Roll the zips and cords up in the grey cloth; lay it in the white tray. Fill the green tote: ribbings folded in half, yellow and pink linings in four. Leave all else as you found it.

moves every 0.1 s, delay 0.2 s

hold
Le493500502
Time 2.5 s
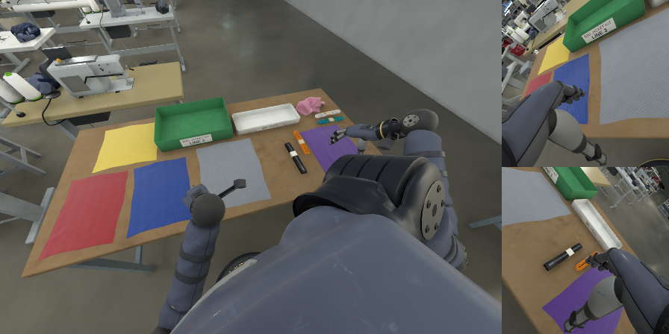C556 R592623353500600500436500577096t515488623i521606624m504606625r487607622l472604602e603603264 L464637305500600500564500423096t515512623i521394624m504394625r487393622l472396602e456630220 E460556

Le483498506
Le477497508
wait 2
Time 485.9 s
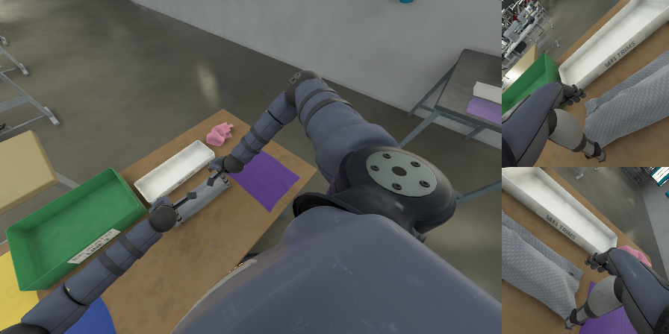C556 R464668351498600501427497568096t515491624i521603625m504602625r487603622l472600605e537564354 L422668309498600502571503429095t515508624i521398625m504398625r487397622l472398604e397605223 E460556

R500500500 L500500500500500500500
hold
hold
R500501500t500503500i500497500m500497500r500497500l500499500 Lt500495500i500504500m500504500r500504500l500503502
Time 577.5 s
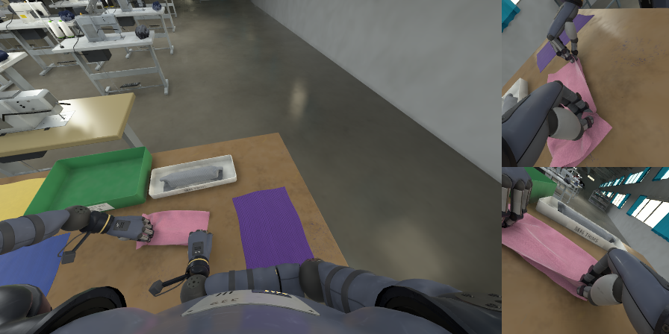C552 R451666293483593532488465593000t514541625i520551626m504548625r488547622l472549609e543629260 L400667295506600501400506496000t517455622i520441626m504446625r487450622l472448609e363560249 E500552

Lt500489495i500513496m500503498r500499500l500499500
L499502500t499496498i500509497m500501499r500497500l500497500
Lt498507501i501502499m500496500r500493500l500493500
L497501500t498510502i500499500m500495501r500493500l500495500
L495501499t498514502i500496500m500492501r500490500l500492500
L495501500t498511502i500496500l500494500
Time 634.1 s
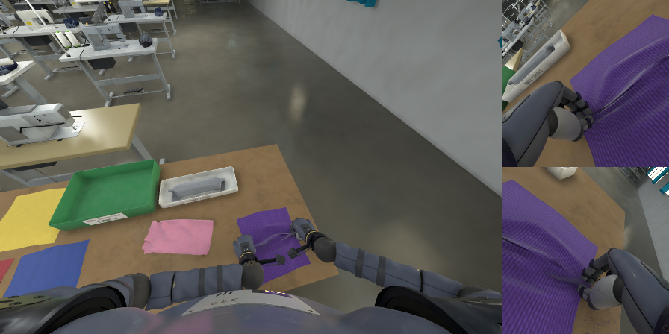C552 R550692306499600504475496597001t516542622i521558625m504558625r488554622l473555609e618606243 L498691291499600504525504403000t517455621i521441625m504443624r488445621l473443609e426630252 E500552

R500481500501500501500 L500481501
R500477501 L499478502501500500500t500489495i500511496m500502499r500501500
R499475501501500500500 L499476503501500500500l500501500e497498506
R499474504501500500500 L498475505501500501500t500489495
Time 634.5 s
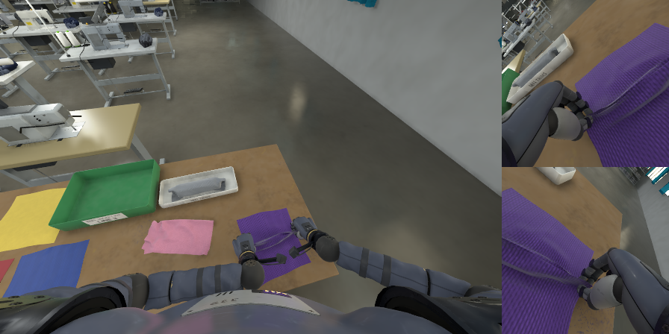C552 R550685306499600505475495597001t516542622i521558625m504558625r488554622l473555609e620603243 L498685292499600505525505403000t517454622i521440625m504444624r488445621l473444609e425629252 E500552

R498475505501500500500 L497475506501500501500
R498476507502500500500 L497476507501500500500
R498477507 L497476509502500500500
R498477509501500501500 L497477510
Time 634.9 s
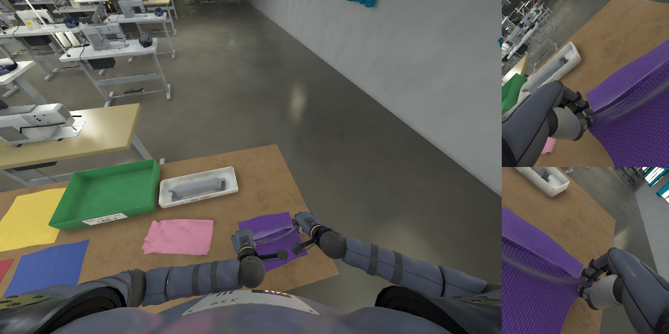C552 R549673308498600507475493597001t516542622i521558625m504558625r488554622l473555609e623599244 L497673294498600506525506403000t517454622i522441625m504444624r488446621l473445609e423628254 E500552

R498477510501500501500 L497477511501500501500e500497512
R497478511501500500500 L497478512501500501500e500496513
R496478512501500500500 L497478513e500497512
R496479514501500500500 L496480514502500500500e499497511
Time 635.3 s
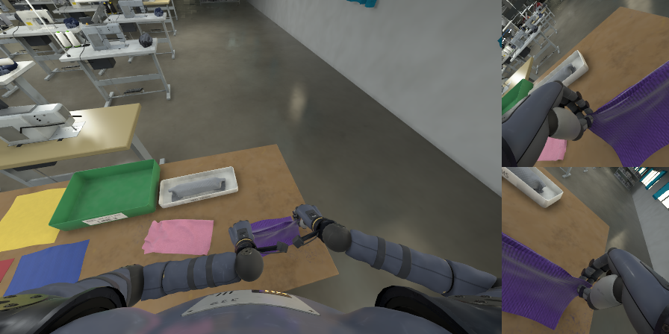C552 R548663313498600508475491597001t516542622i521558625m504558625r488554622l473555609e624597247 L496663299498600508525509403000t517454622i522441625m504444624r488446621l473445609e423627259 E500552

R496480515502500500500e500496513 L495481516
R495481517 L495481517501500501500
R496482518501500501500 L495482518501500501500
R495483519501500501500 L495483518501500500500
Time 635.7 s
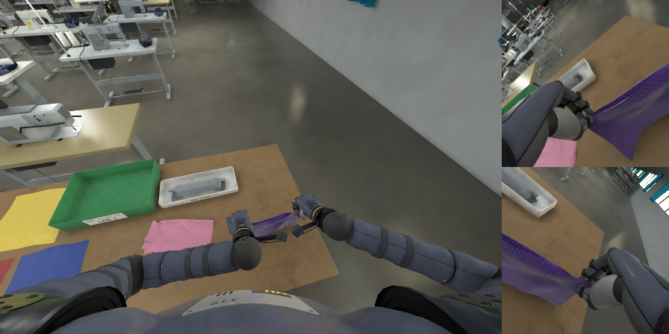C552 R547654319498599511475489596001t516542622i521558625m504558625r488554622l473555609e624596252 L494654306497599510525511404000t517454622i522441625m504444624r488446621l473445609e423626264 E500552

R495484519 L495484519502500500500
R495485519501500500500 L495485519
R495486519502500500500 L495486519
R495488517 L495488517501500500500
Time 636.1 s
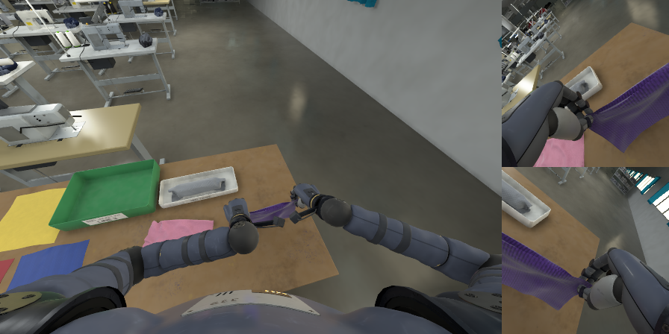C552 R545648326497599511475488596001t516542622i521558625m504558625r488554622l473555609e622596258 L492648313497599512524513404000t517454622i522441625m504444624r488446621l473445609e422624268 E500552

R497491514 L496491514
R497493511r500499500 L497494511
R498495508501500501500 L497496508e499496507
hold
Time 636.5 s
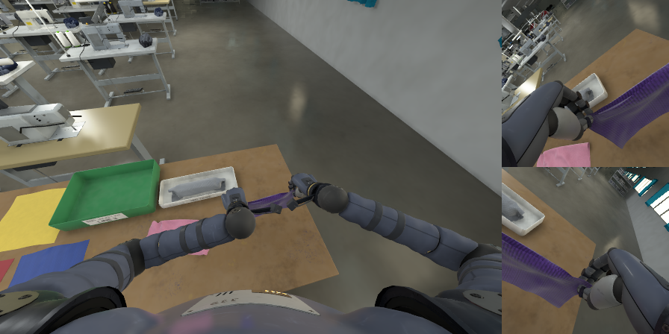C552 R543644333497599513475487596001t516542622i521558625m504558625r488554622l473555609e620597262 L490643319497599513524513404000t517454622i522441625m504444624r488446621l473445609e422622272 E500552

hold
R500500500 L500500499
hold
L500500500
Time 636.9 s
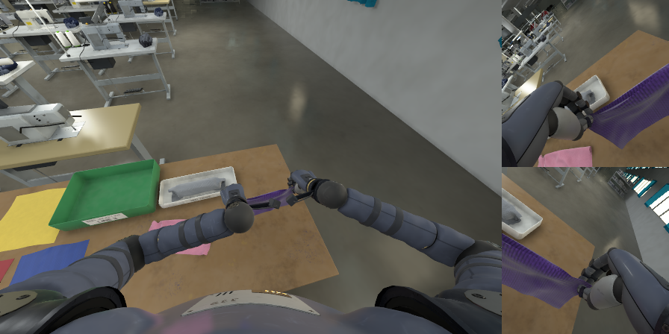C552 R543643335496599514476486596001t516542622i521558625m504558625r488553622l473555609e620597262 L490643321497599513524513404000t517454622i522441625m504444624r488446621l473445609e422621273 E500552

hold
hold
hold
hold
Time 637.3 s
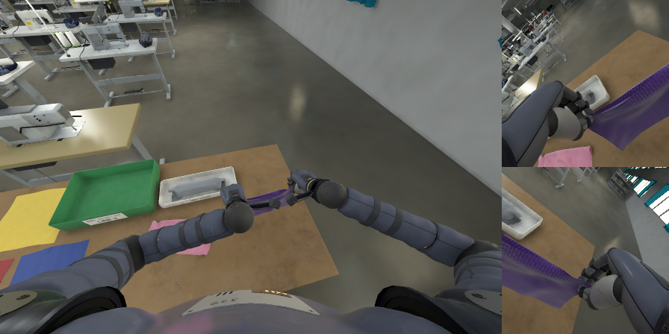C552 R543643335496599514476486596001t516542622i521558625m504558625r488553622l473555609e620597263 L490643321497599513524513404000t517454622i522441625m504444624r488446621l473445609e422621273 E500552

hold
hold
hold
hold
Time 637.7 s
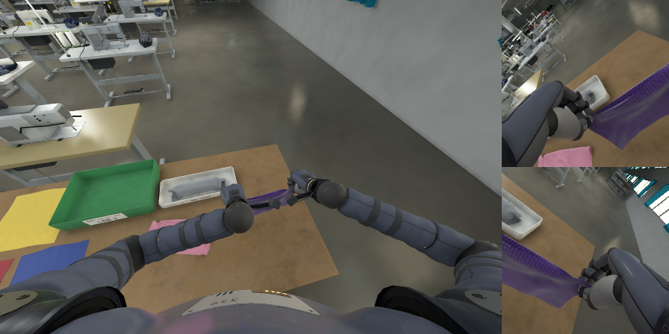C552 R543643335496599514476486596001t516542622i521558625m504558625r488553622l473555609e620597263 L490643321497599513524513404000t517454622i522441625m504444624r488446621l473445609e422621273 E500552

hold
hold
hold
hold
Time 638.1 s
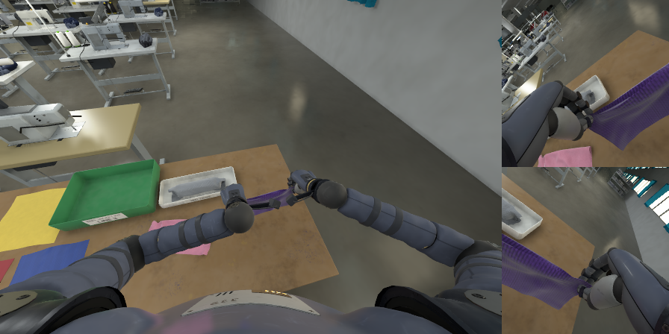C552 R543643335496599514476486596001t516542622i521558625m504558625r488553622l473555609e620597263 L490643321497599513524513404000t517454622i522441625m504444624r488446621l473445609e422621273 E500552

hold
hold
hold
hold
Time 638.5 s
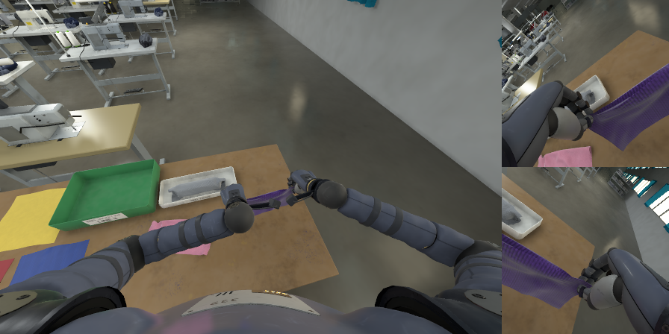C552 R543643335496599514476486596001t516542622i521558625m504558625r488553622l473555609e620597263 L490643321497599513524513404000t517454622i522441625m504444624r488446621l473445609e422621273 E500552

hold
hold
hold
B500500501
B500500504
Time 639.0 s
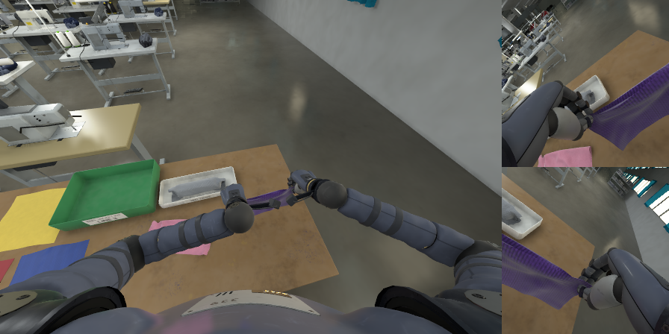C552 R543643335496599514476486596001t516542622i521558625m504558625r488553622l473555609e620597263 L490643321497599513524513404000t517454622i522441625m504444624r488446621l473445609e422621273 E500552

B500500510
B500500518
B500500524
B500500530
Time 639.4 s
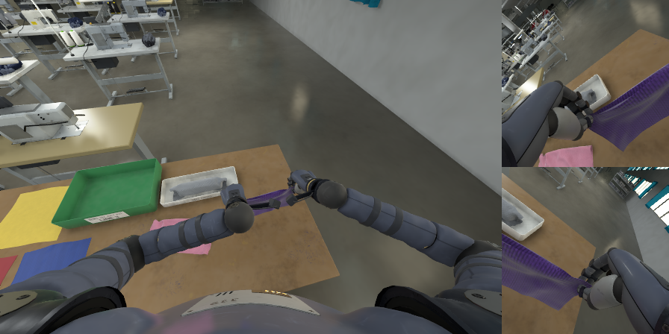C552 R542643335496599514476486596001t516542622i521558625m504558625r488553622l473555609e620597263 L490643321497599513524514404000t517454622i522441625m504444624r488446621l473445609e421621273 E500552

R499500500 L499500500 B500500535
B500500541
B500500546
R499499500 B500500551
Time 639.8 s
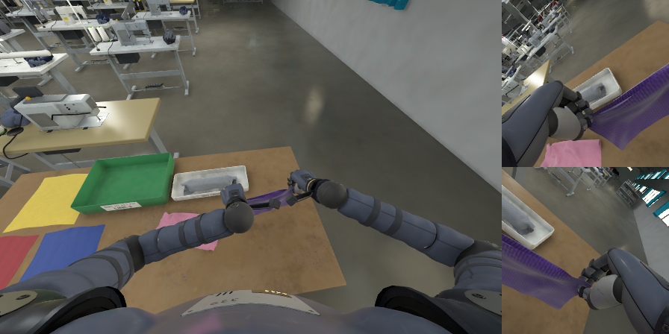C552 R542643335496599514476486596001t516542622i521558625m504558625r488553622l473555609e620597263 L490643321497599513524513404000t517454622i522441625m504444624r488446621l473445609e421621273 E500552

B500500556
L499500499 B500500561
R499500500 B500500566
Ri499490496 L499500500500499501500 B500500570
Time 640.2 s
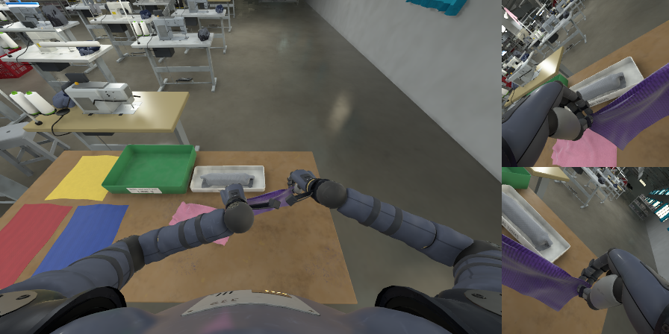C552 R542642335496599514476486596001t516542622i521558625m504558625r488553622l473555609e620597263 L490643321497599513524513404000t517454622i522441625m504444624r488446621l473445609e421621273 E500552

B500500573
B500500576
Rt501513495 B500500579
B500500581
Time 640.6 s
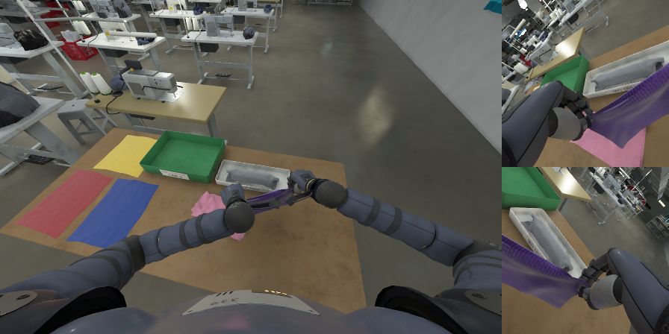C552 R542643335496599514476486596001t516542622i520558625m504557625r488553622l473555609e620597263 L489643321496599513525514404000t517454622i522441625m504444624r488446621l473445609e422621273 E500552

R499500500500499499500 B500500583
B500500585
R500500500500500500500 B500500587
B500500587
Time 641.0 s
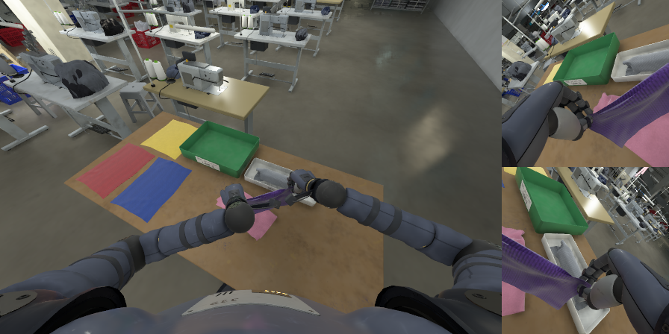C552 R542643335497599514475486596001t516542622i520559625m504557625r488553622l473555609e621597259 L489643321496599513525514404000t517454622i522441625m504444624r488446621l473445609e424621275 E500552

R500499499 L499499499 B500500587
B500500587
B500500587
B500500585
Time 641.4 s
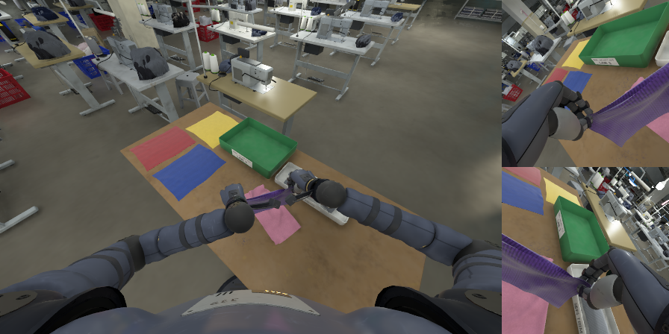C552 R542643335497599513475486596001t517542622i520559625m504557625r488553622l473555609e620597263 L489642321496599513525514404000t517454622i522441625m504444624r488446621l473445609e422621273 E500552

R500500500 B500500583
B500500581
B500500579
B500500576
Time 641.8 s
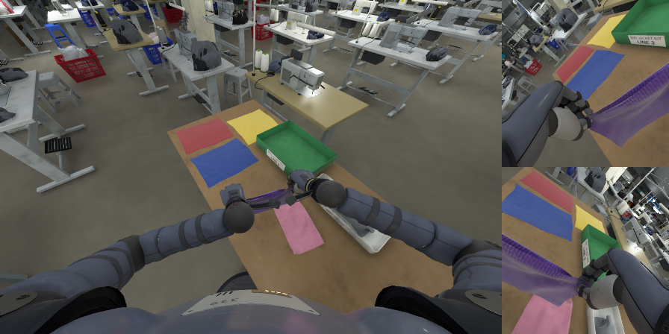C552 R542643335497599513475486596001t517542622i520559625m504557625r488553622l473555609e620597263 L489642321496599513525514404000t517454622i522441625m504444624r488446621l473445609e422621273 E500552

B500500573
B500500569
L501500500 B500500565
B500500560
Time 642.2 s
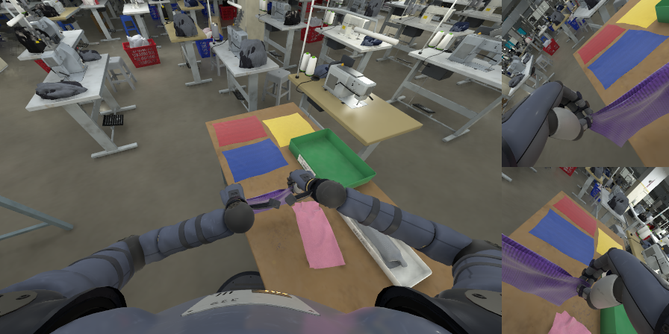C552 R542643335497599513475486596001t517542622i520559625m504557625r488553622l473555609e620597263 L489642321496599513525514404000t517454622i522441625m504444624r488446621l473445609e422621273 E500552

R501500499 B500500555
B500500550
B500500545
B500500540
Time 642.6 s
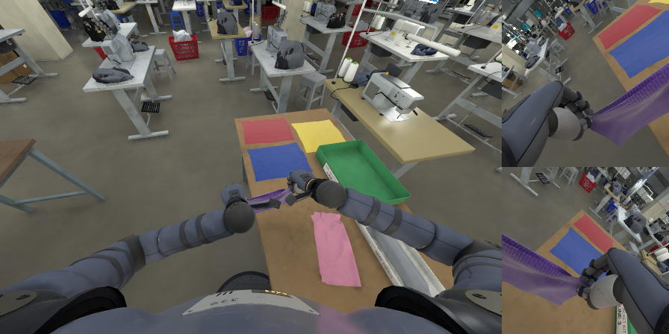C552 R542643335497599513475486596001t517542622i520559625m504557625r488553622l473555609e620597263 L490642321496599513525514404000t517454622i522441625m504444624r488446621l473445609e422621273 E500552

B500500534
B500500528
R501500500 B500500522
B500500516
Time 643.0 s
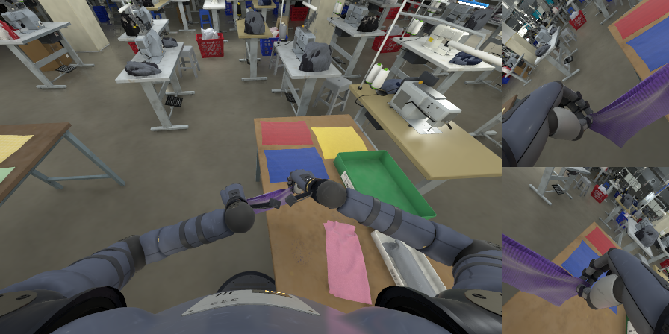C552 R542643335497599513475486596001t517542622i520559625m504557625r488553622l473555609e620597263 L490642321496599513525514404000t516454622i522441625m504444624r488446621l473445609e422621273 E500552

R502500499 L501500500 B500500509
hold
R501499500 B504500500
B512500500
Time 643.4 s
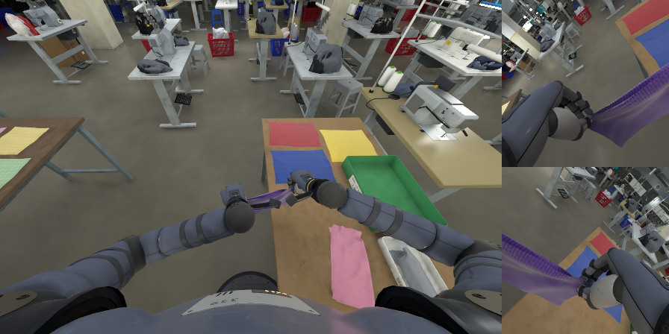C552 R543643334497599513475486596001t517542622i520559625m504557625r488553622l473555609e620597262 L490643321496599513525514404000t516454622i522441625m504444624r488446621l473445609e422621273 E500552

L500500501500501500500 B520500500
B527500500
B534500500
B542500500
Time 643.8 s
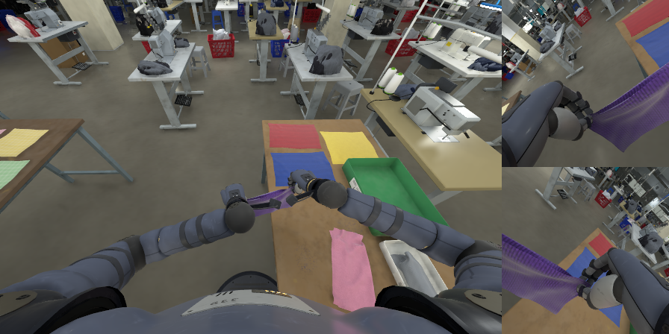C552 R543642335497599514475486596001t517542622i520559625m504557625r488553622l473555609e620597263 L490642321496599514524514404000t516454622i522441625m504444624r488446621l473445609e422621274 E500552

B548500500
B553500500
B558500500
B563500500
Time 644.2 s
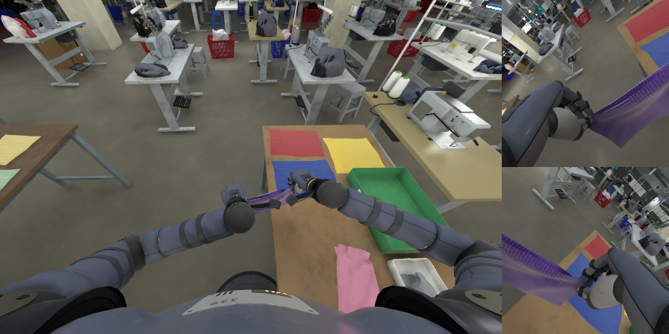C552 R543642335497599514475486596001t517542622i520559625m504557625r488553622l473555609e620597263 L490642321496599513524514404000t516454622i522441625m504444624r488446621l473445609e422621274 E500552

B567500501
B570500501
B572500500
B573500500
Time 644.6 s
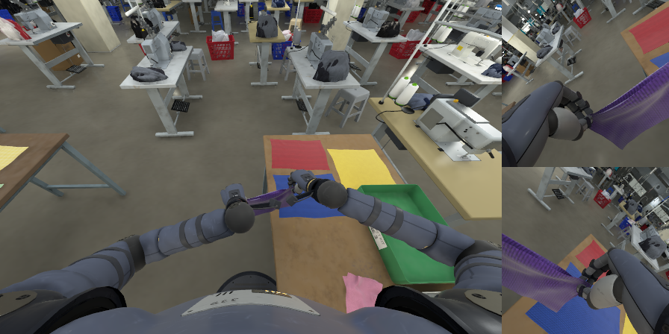C552 R543642335497599514475486596001t517542622i520559625m504557625r488553622l473555609e620597263 L490642321496599513524514404000t516454622i522441625m504444624r488446621l473445609e422621273 E500552

B573500500
B572500500
B571500500
L500500499 B569500501
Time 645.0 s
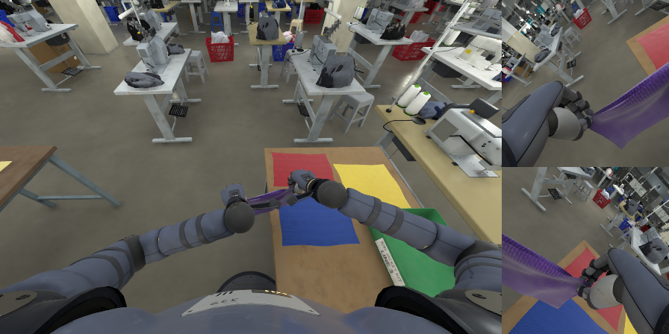C552 R543643335497599513475486596001t517542622i520559625m504557625r488553622l473555609e620597262 L490642321496599513524514404000t516454622i522441625m504444624r488446621l473445609e422621273 E500552

B566500501
B562500500
B557500500
B551500500
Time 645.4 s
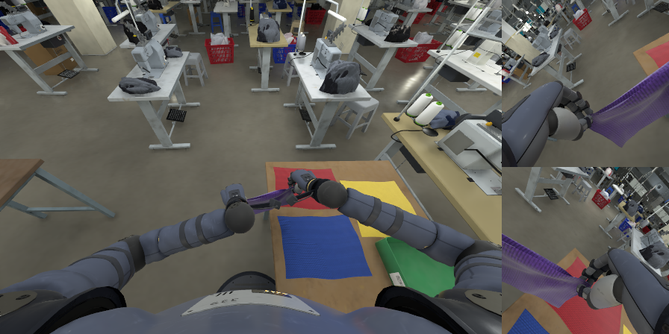C552 R543643334497599513475486596001t517542622i520559625m504557625r488553622l473555609e620597262 L490643321496599513524514404000t516454622i522441625m504444624r488446621l473445609e422621273 E500552

B546500500
B540500500
B533500500
B525500500
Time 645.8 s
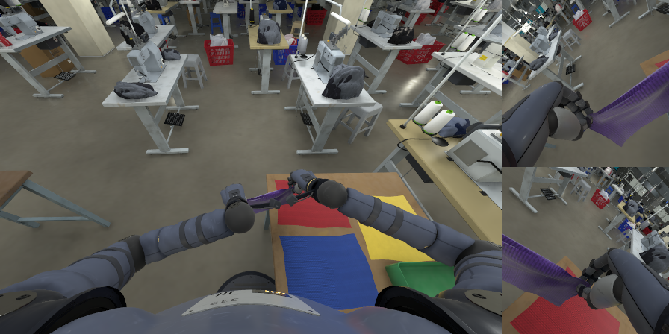C552 R543643335497599513475486596001t517542622i520559625m504557625r488553622l473555609e620597262 L490643321496599513524514404000t516454622i522441625m504444624r488446621l473445609e422621273 E500552

B517500500
B509500500
B503500499
B500500495
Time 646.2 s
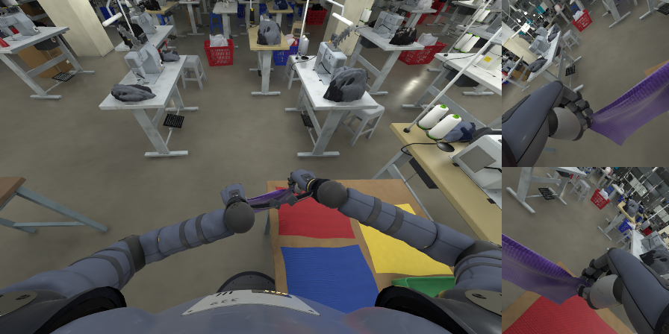C552 R543643334497599513475486596001t517542622i520559625m504557625r488553622l473555609e620597262 L490643321496599513524513404000t516454622i522441625m504444624r488446621l473445609e422621272 E500552

B500500488
R500500500 B500500480
B500500472
B500500466
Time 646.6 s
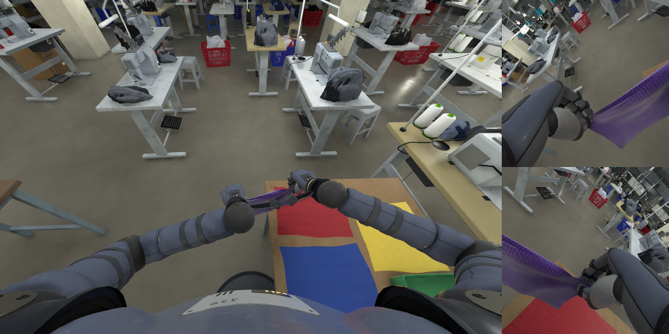C552 R543642335497599514475486596001t517542622i520559625m504557625r488553622l473555609e620597263 L490642321496599513524514404000t516454622i522441625m504444624r488446621l473445609e422621273 E500552

R501500499 B500500459
B500500454
R501500499500501500500 L501500500 B500500448
L501500500 B500500443
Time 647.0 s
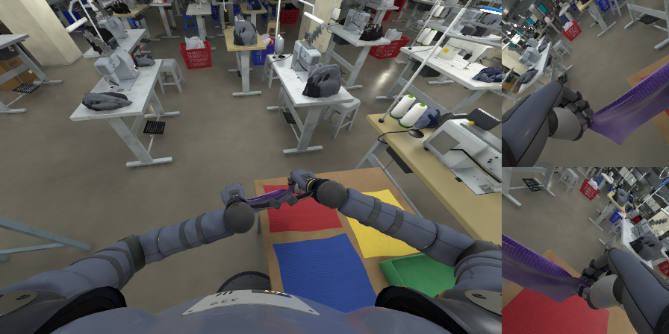C552 R543643335497599514475486596001t517542622i520559625m504557625r488553622l473555609e620597263 L490643321496599513524514404000t517454622i522441625m504444624r488446621l473445609e422621273 E500552

B500500437
B500500432
B500500428
B500500425
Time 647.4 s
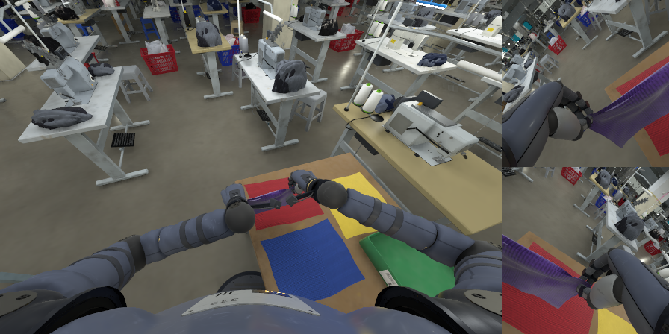C552 R543643334497599513476486596001t517542622i520559625m504557625r488553622l473555609e620597262 L490643321496599513524514404000t517454622i522441625m504444624r488446621l473445609e422621273 E500552

B500500422
B500500419
B500500416
B500500415
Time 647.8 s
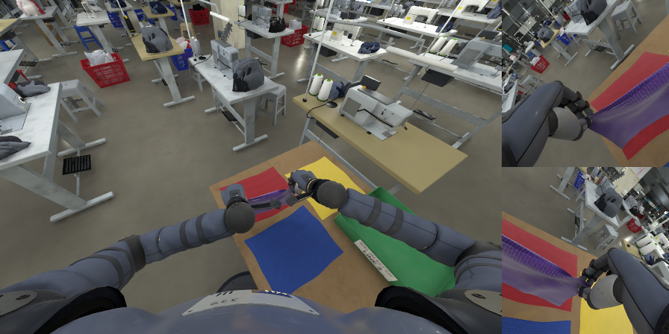C552 R543643334497599513476486596001t517542622i520559625m504557625r488553622l473555609e620597262 L490643321496599513524514404000t517454622i522441625m504444624r488446621l473445609e422621273 E500552

R501499499 B500500414
B500500414
B500500414
L500500500 B500500415
